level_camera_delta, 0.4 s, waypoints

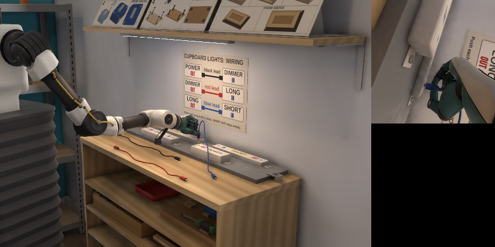R 65 517 1917, 89 46 8, -8 -3 100, 0, tips 14 35 105, 18 56 108, 6 45 63, -10 43 56, -22 42 51. Base. Camera 568, 0 24 97, 100 0 0

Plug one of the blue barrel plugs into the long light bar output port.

R498517497499500502499t506518490i504482488m500500500r500500500l501500500 B500500500
